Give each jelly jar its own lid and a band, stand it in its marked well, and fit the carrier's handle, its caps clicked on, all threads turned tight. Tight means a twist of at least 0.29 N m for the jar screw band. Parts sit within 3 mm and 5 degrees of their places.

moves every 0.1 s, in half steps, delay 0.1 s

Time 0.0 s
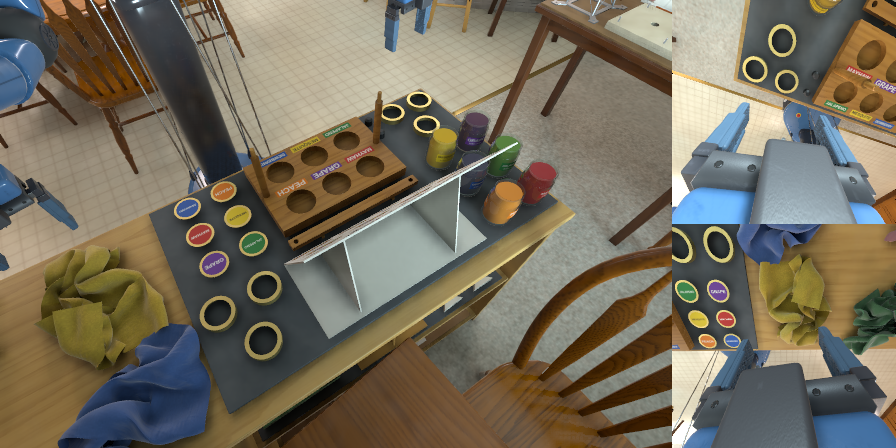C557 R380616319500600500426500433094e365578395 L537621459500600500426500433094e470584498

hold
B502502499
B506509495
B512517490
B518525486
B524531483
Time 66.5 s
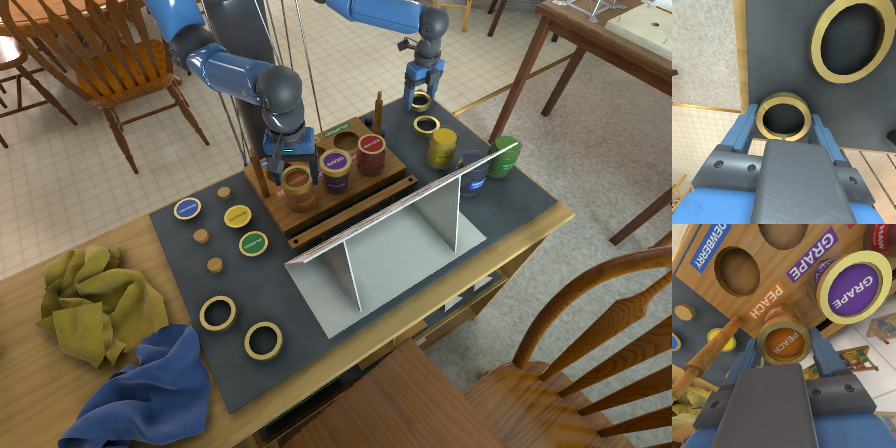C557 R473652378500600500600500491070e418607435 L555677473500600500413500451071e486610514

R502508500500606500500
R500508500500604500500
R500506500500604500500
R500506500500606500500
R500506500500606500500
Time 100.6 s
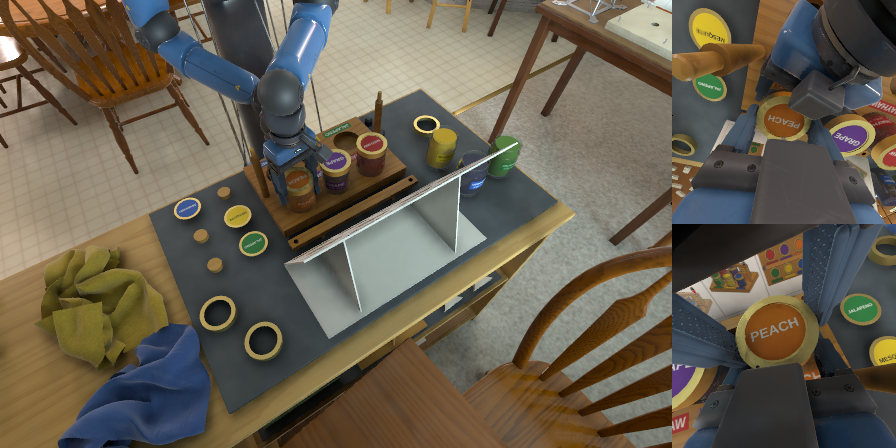C557 R473666376529562427407500463073e390610459 L473653378500600500579500561070e485594457

L500502504502546500500
L500502504502540500500
L500502504500528500500
L502500504500514500500
hold
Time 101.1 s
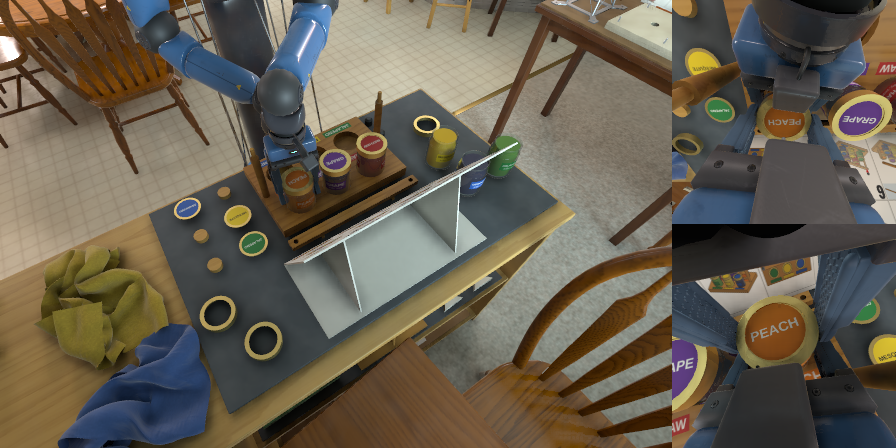C557 R473666376528562427407500464073e391610459 L473653378500600499594500533070e485594457

hold
R502500500500494500510 L500502502502506500514
R502500500500494500508
hold
hold
hold
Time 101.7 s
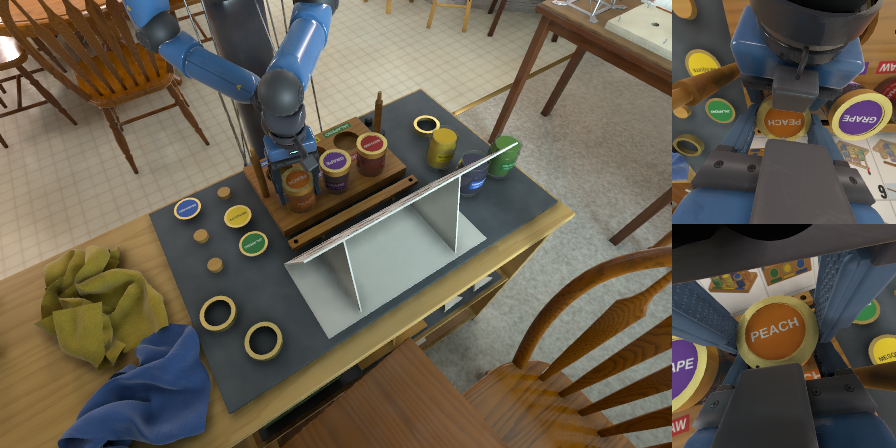C557 R473666376528562427407500464073e391610459 L473653378500600500595500532073e485594457

hold
hold
L500498500
hold
hold
hold
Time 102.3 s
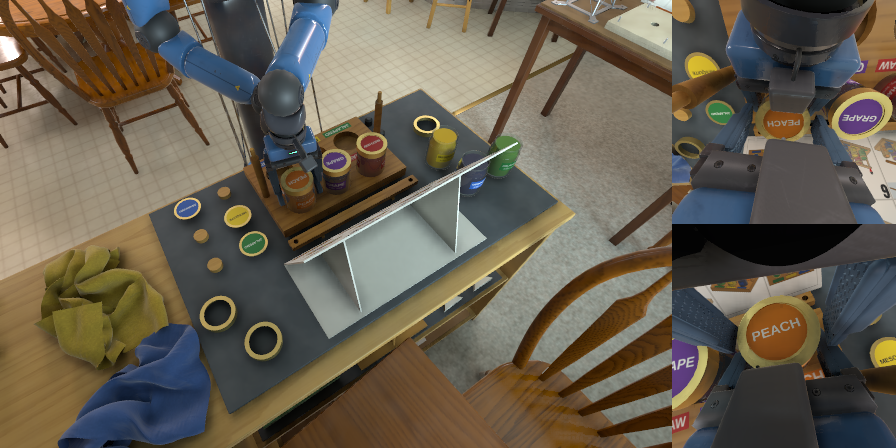C557 R474666376530562427407500462081e390610459 L473653378500600500595500530084e485594457

hold
R498498504 L500496500
R495494512 L500486500
R490486525 L502474502
R485476537 L512468505500494500500
R478470548500500500497 L529468510500488500500
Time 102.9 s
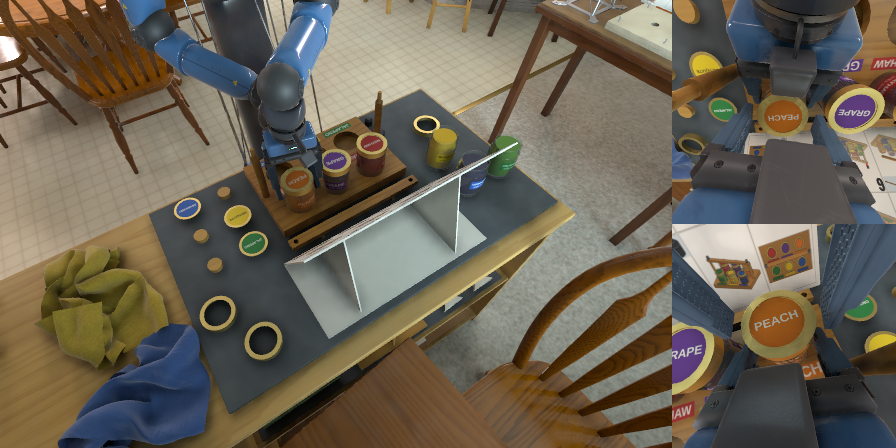C557 R473664379530562427407500462081e388609460 L473650378500600500595500530084e485594457

R473466561504500504500 L554472519500476500500
R466466569509498507500 L579476527500466500500
R455478564515496511500 L591478530500458500500
R444494549519494514500 L593482532500450500500
R430510524523492516500 L595488532502446498500
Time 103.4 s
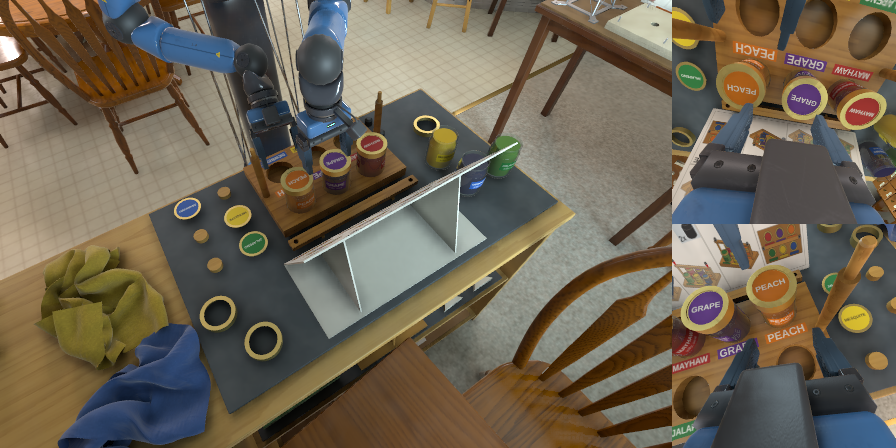C557 R462656397527570434408497460078e373605463 L492642384499600499581501558084e492598463

R418522501526492518500 L595490532502444498500
R418524485528492520500 L595492534500440500500
R422524479530490520500 L597494536500438500500
R426520474528490520500 L597500536502438500500
R427520470528490520500 L597504532502438500500
